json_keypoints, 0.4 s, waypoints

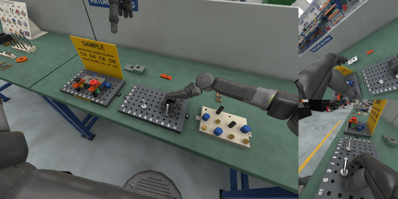R 419 -6 40, -46 16 -87, 34 94 0, 20, tips 16 23 124, 16 72 125, 6 44 75, -10 41 66, -21 39 59. L 431 168 428, 0 0 -100, -100 0 0, 96, tips 15 12 123, 21 -106 124, 4 -106 125, -13 -107 122, -28 -104 102. Base. Head 12 50. Camera 75 17 544, 62 13 -77, 20 -98 0
{"right": {"points": [474.2, -25.0, 145.0, 412.6, -24.3, 40.1, 426.1, 13.0, 39.9], "thumb": [16.1, 23.1, 124.2], "index": [15.7, 71.6, 125.4], "middle": [6.3, 43.7, 74.8], "ring": [-10.0, 40.7, 66.2], "little": [-21.0, 38.9, 59.3]}, "left": {"points": [431.1, 167.6, 548.2, 372.6, 167.5, 428.5, 488.6, 167.6, 428.0], "thumb": [15.1, 12.0, 123.1], "index": [21.1, -105.7, 124.2], "middle": [4.0, -106.2, 125.3], "ring": [-12.5, -106.9, 121.5], "little": [-28.1, -104.4, 102.2]}, "base": [0.0, 0.0, 0.000], "head": [0.205, 0.870]}

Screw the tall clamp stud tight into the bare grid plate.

{"right": {"points": [435.0, -7.1, 159.5, 403.6, -17.1, 42.4, 417.0, 20.0, 42.3], "thumb": [15.2, 22.6, 124.2], "index": [15.0, 69.4, 124.9], "middle": [6.3, 43.7, 74.9], "ring": [-10.1, 40.6, 65.8], "little": [-21.0, 39.0, 58.9]}, "left": {"points": [428.7, 166.4, 549.2, 370.2, 166.5, 429.5, 486.2, 166.6, 429.0]}, "base": [0.4, -0.3, -0.001], "head": [0.203, 0.869]}
